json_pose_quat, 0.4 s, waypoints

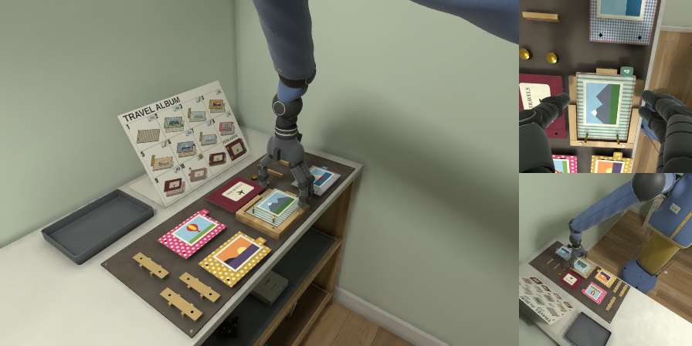R 782 -354 63, 0 0 -100, -97 -23 0, 118, tips 0 -71 176, 15 69 178, -15 70 178. Base. Camera 203 226 633, 65 -55 -53, -65 -76 0
{"arm": {"position": [0.782, -0.354, 0.063], "rotation": [0.001, -0.783, 0.622, 0.000], "gripper": 0.118, "thumb": [0.000, -0.071, 0.176], "index": [0.015, 0.069, 0.178], "middle": [-0.015, 0.070, 0.178]}, "base": [0.000, 0.000, 0.000]}

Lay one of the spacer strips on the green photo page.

{"arm": {"position": [0.765, -0.294, 0.092], "rotation": [0.001, -0.777, 0.629, -0.001], "gripper": 0.119, "thumb": [0.000, -0.072, 0.176], "index": [0.015, 0.070, 0.178]}}
